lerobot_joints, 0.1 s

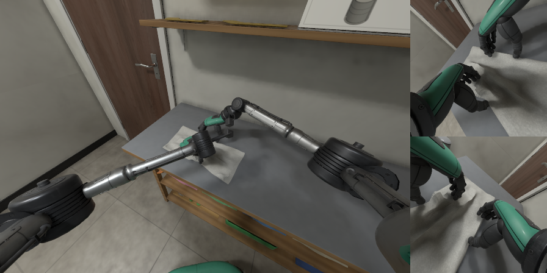R joints 71 32 -63 64 92 -59 -40, 627 -117 826, -4 7 -100, 50 87 4, 62, tips 15 8 124, 21 85 125, 4 86 125, -12 86 122, -27 88 109. L joints 66 12 -77 92 17 -94 92, 532 -42 822, 9 -5 -99, -94 -34 -7, 62, tips 15 -8 124, 21 -85 126, 4 -85 125, -13 -86 121, -28 -89 109. Torso joints 225. Base. Head -9 34. Camera 151 -13 1281, 72 -12 -68, -15 -99 2
{"right_j1.pos": 70.6, "right_j2.pos": 31.6, "right_j3.pos": -63.0, "right_j4.pos": 63.7, "right_j5.pos": 91.6, "right_j6.pos": -59.5, "right_j7.pos": -40.1, "right_grip.pos": 65, "right_thumb_x.pos": 15.2, "right_thumb_y.pos": 8.1, "right_thumb_z.pos": 124.2, "right_index_x.pos": 20.9, "right_index_y.pos": 85.4, "right_index_z.pos": 125.2, "right_middle_x.pos": 4.1, "right_middle_y.pos": 85.7, "right_middle_z.pos": 125.1, "right_ring_x.pos": -12.3, "right_ring_y.pos": 86.3, "right_ring_z.pos": 121.6, "right_little_x.pos": -27.4, "right_little_y.pos": 88.2, "right_little_z.pos": 109.1, "left_j1.pos": 65.6, "left_j2.pos": 12.2, "left_j3.pos": -76.7, "left_j4.pos": 92.3, "left_j5.pos": 16.9, "left_j6.pos": -94.2, "left_j7.pos": 92.4, "left_grip.pos": 64, "left_thumb_x.pos": 14.5, "left_thumb_y.pos": -8.4, "left_thumb_z.pos": 123.9, "left_index_x.pos": 21.1, "left_index_y.pos": -85.3, "left_index_z.pos": 125.5, "left_middle_x.pos": 4.3, "left_middle_y.pos": -85.1, "left_middle_z.pos": 125.1, "left_ring_x.pos": -12.9, "left_ring_y.pos": -86.3, "left_ring_z.pos": 121.3, "left_little_x.pos": -27.7, "left_little_y.pos": -89.0, "left_little_z.pos": 109.3, "t1.pos": 225.4, "forward.pos": 0.0, "left.pos": 0.0, "turn_left.pos": 0.0, "pan.pos": -8.6, "tilt.pos": 34.4}

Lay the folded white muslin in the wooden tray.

{"right_j1.pos": 70.5, "right_j2.pos": 31.5, "right_j3.pos": -63.0, "right_j4.pos": 63.4, "right_j5.pos": 91.9, "right_j6.pos": -59.7, "right_j7.pos": -40.8, "right_grip.pos": 66, "right_thumb_x.pos": 15.2, "right_thumb_y.pos": 8.0, "right_thumb_z.pos": 124.2, "right_index_x.pos": 20.8, "right_index_y.pos": 85.6, "right_index_z.pos": 125.2, "right_middle_x.pos": 4.1, "right_middle_y.pos": 85.5, "right_middle_z.pos": 125.0, "right_ring_x.pos": -12.3, "right_ring_y.pos": 86.1, "right_ring_z.pos": 121.6, "right_little_x.pos": -27.1, "right_little_y.pos": 88.2, "right_little_z.pos": 109.4, "left_j1.pos": 65.5, "left_j2.pos": 12.2, "left_j3.pos": -76.3, "left_j4.pos": 91.9, "left_j5.pos": 17.5, "left_j6.pos": -93.4, "left_j7.pos": 91.8, "left_grip.pos": 65, "left_thumb_x.pos": 14.6, "left_thumb_y.pos": -8.5, "left_thumb_z.pos": 123.9, "left_index_x.pos": 21.0, "left_index_y.pos": -84.7, "left_index_z.pos": 125.4, "left_middle_x.pos": 4.3, "left_middle_y.pos": -85.1, "left_middle_z.pos": 125.0, "left_ring_x.pos": -12.9, "left_ring_y.pos": -86.4, "left_ring_z.pos": 121.2, "left_little_x.pos": -27.9, "left_little_y.pos": -88.5, "left_little_z.pos": 108.7, "t1.pos": 225.4, "forward.pos": 0.1, "left.pos": 0.2, "turn_left.pos": 0.0, "pan.pos": -8.8, "tilt.pos": 34.4}
